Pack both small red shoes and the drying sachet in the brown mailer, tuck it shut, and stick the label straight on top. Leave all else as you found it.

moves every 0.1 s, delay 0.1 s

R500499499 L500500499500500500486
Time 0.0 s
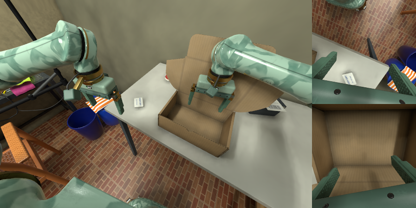C548 R546591325500600500406500533110e596543272 L453582317501600501406500534110e384546302

R504497493 L502501503500502500500
R510493484 L504504508500506500500
R516488474 L508507513500511500500
R521483466 L511509518500515500500
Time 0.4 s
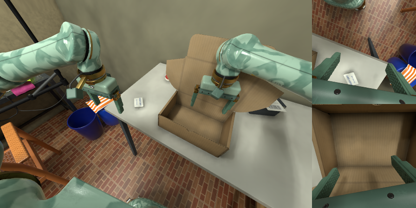C548 R550588319500600500406500533110e602541268 L455584320501600500409500542096e386548304

R525481460 L512510522500517500500
R526481458 L512511523500517500500
R526481458 L512511523501517500500
R526481458e526489463 L513510523501518500500
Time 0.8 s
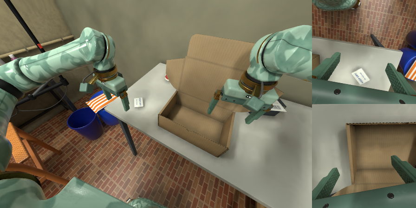C548 R560581304500600501406499533110e612536257 L459588329500600499421501561096e391552308

R525481459e523490462 L513510524501518500500
R524482461e520491462 L513510524501518500500
R519485467 L513509524501518500500
R514489475 L513509524501517500500
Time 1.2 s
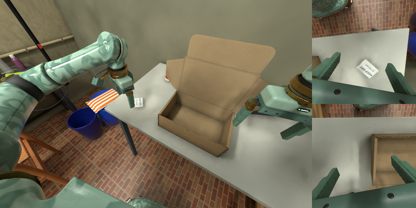C548 R571573286500600501406499533110e624531237 L465593340500600500443500582096e401559314

R509493485 L513509525500517500500
R504497493 L513509524500518500500
L513510524501518500500
L512511523501518499500
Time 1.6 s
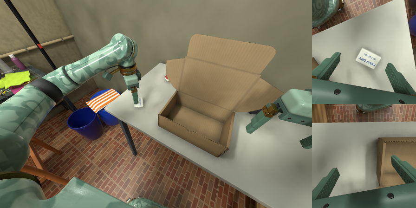C548 R573571282500600500406500533110e626530233 L471597351500600499466501594096e411564317

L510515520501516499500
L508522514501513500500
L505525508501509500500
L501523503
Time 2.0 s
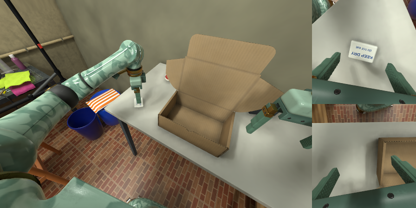C548 R573571282500600500406500533110e626530233 L475606357500600499485501599096e419572316

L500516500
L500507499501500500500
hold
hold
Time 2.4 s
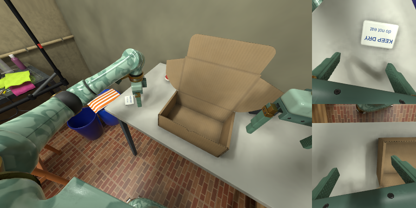C548 R573571282500600500406500533110e626530233 L475611357500600500486500599096e419576315

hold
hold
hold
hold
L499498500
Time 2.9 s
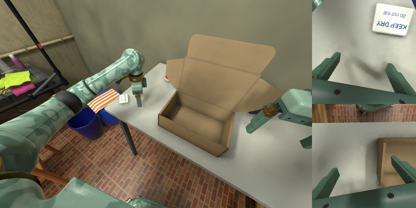C548 R573572282500600500406500533110e626530233 L475611357500600500486500599096e419576315

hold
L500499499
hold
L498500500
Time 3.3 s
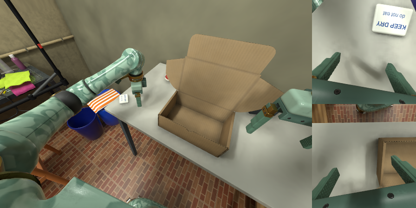C548 R573571282500600500406500533110e626530233 L475610357500600500486500599096e419575315

L491500502500499500500
L482499504500497500500
L472499506500496500500
L465499507500495500500
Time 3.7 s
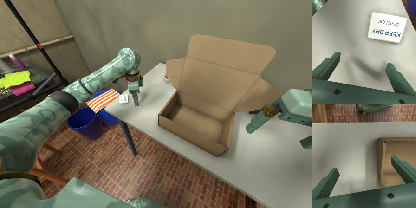C548 R573571282500600500406500533110e626530233 L467610359500600500482500598096e414575314

L464500508500494500500
L467500507500495500500e482500492
L474499505500496500500e487501493
L483499503
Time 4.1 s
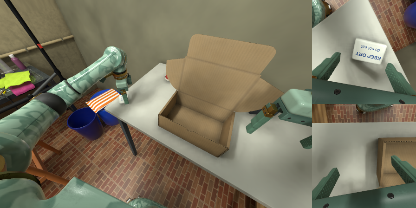C548 R573571282500600500406500533110e626530233 L455610362501600500476501597096e407574311

L492499502
hold
hold
hold
L500501499
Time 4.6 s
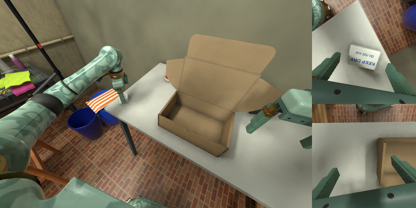C548 R573572282500600500406500533110e626530233 L451610363500600500475500597096e405574310

L500504499
L500505500
L500505500
L500505500
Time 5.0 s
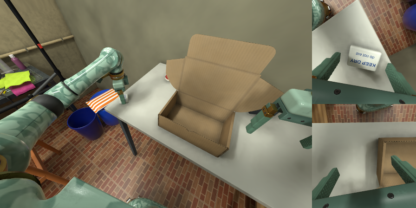C548 R573571282500600500406500533110e626530233 L451612363500600500475500597096e405575310

L500505499
L499505499
L500505499
L500504500
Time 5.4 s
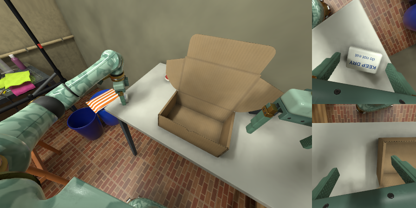C548 R573571282500600500406500533110e626530233 L451615363500600500475500597096e406577309

hold
hold
L500499499501500500460
L500499499501500500460
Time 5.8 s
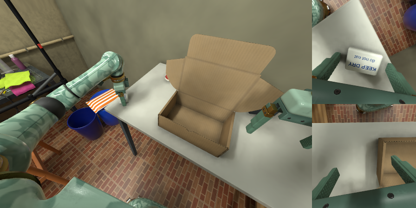C548 R573571282500600500406500533110e626530233 L451615363500600500475500597091e406577309

L500499500500500500460
L500500500500500500490
L500500499500500500490
L501492499500500500490
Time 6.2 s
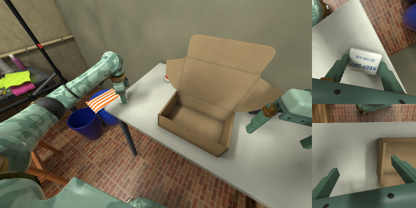C548 R573571282500600500406500533110e626530233 L451615363500600500475500597064e406577309

L502481499500501500490
L513476495500504499500
L529477488500509498500
L541479483500514498500
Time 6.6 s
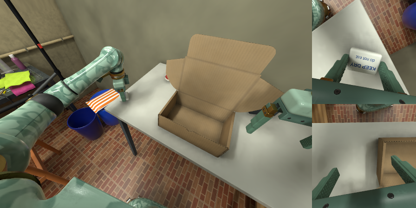C548 R573571282500600500406500533110e626530233 L454609362501600500477500597063e406573311

L543479482500516498500e520494512
L543479481501517498500e522493512
L543479481501517498500e521485513
L543479481500517499500
